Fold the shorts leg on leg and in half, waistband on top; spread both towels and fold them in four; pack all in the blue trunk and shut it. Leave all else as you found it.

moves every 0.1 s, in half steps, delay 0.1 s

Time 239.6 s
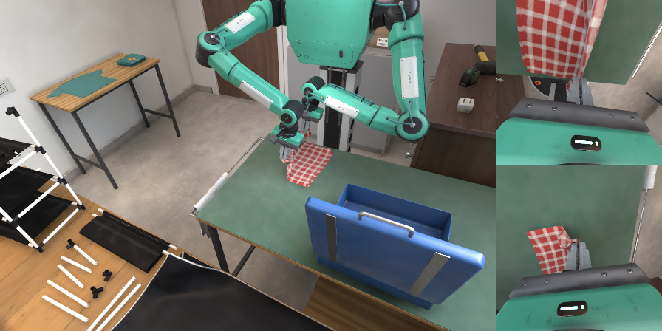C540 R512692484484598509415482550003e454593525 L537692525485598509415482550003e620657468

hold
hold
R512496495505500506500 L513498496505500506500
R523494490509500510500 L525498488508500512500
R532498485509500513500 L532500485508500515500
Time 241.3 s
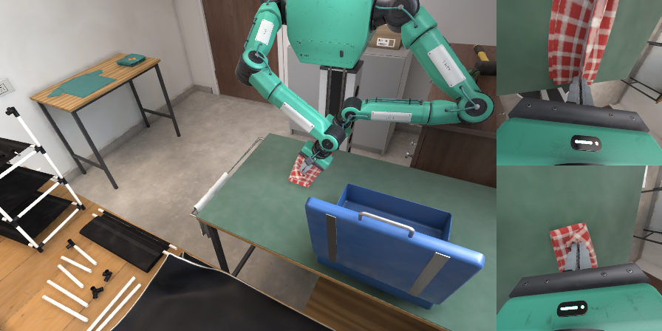C540 R530703474457586528426449543003e491608509 L556702514456586526426449543003e667644470

R509524495505500512500e547544504 L512522495507500510500
R506522497504500510500 L509522498505500509500
R504516499504498507500 L507518499504500507500
R503514500 L504514502503500506500
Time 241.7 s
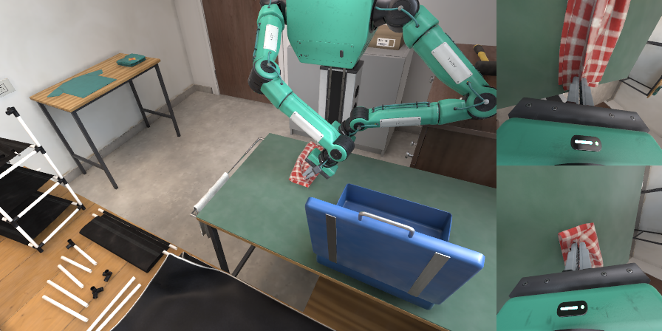C540 R532708472450580531430441541003e501617509 L558708513450581531430441540003e673641472

R501508501501500504500 L503510503503500503500
R500504503 L500504503501500501500
L500500503
hold
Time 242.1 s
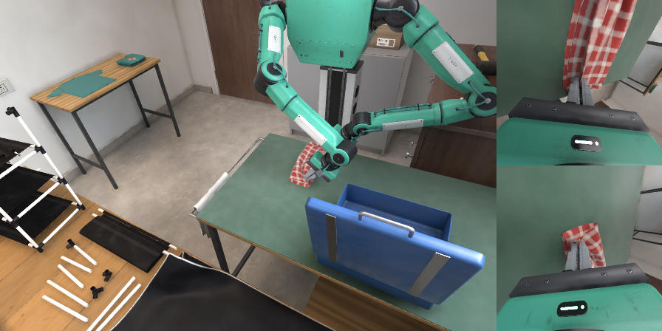C540 R533710472447578533432438539003e505619510 L559710512448579532432439539003e674641472

hold
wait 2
Le494490487
Le484478471
Le477468459
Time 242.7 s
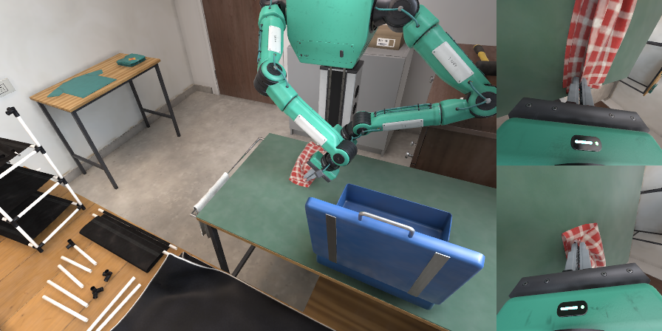C540 R533710472447578533432438539003e505619510 L559710513448579532432439539003e674640471

Le474466456
Le474466459
Le471466462
Le469466463
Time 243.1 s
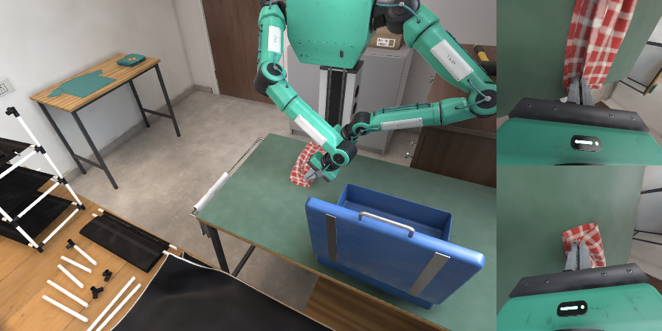C540 R533710472447578533432438539003e505619510 L559710512447579532432439539003e669634463

L499498501e466466463
Le465466464
L500498503500500500500e463466466
L500498503e469472472
